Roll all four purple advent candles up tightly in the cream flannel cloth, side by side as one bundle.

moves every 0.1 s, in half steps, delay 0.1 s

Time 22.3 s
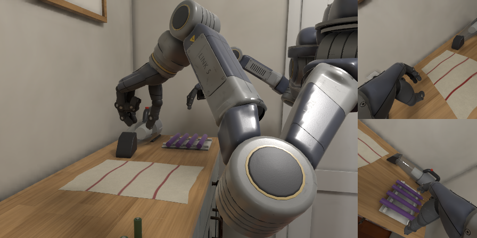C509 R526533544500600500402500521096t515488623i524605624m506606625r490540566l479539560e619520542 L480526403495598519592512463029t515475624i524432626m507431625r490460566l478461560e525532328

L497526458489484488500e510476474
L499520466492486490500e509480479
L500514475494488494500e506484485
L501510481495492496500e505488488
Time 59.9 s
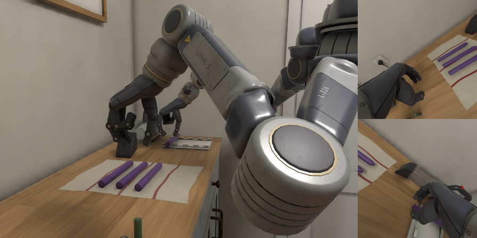C509 R491555522500600500403500522029t515525624i524569626m506569626r490540566l479540559e589528540 L479533392502599510597500476029t515475624i524432626m507431625r490460566l478461560e529525320

R514494586
R512496576
R511498565
R510500554
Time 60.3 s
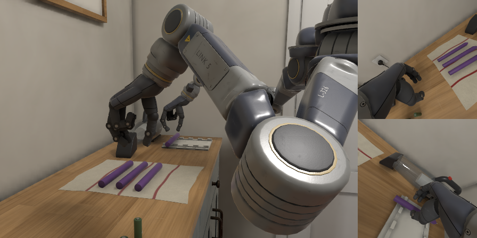C509 R494555543500600499402500521029t515525624i524569626m506569626r490540566l479540559e594526542 L479532393502599510597500476029t515475624i524432626m507431625r490460566l478461560e529525320

R509504541e506494503
R507510528e505496502
R504510516
hold
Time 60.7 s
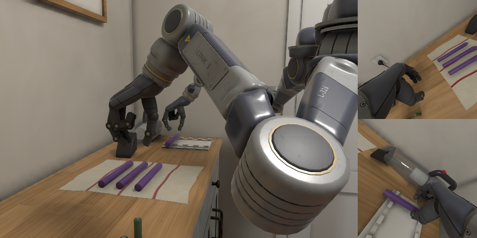C509 R496556551500600499402500522029t515525624i524569626m506569626r490540566l479540559e596526542 L479532393502599510597500476029t515475624i524432626m507431625r490460566l478461560e529525320

hold
hold
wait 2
R500498496
hold
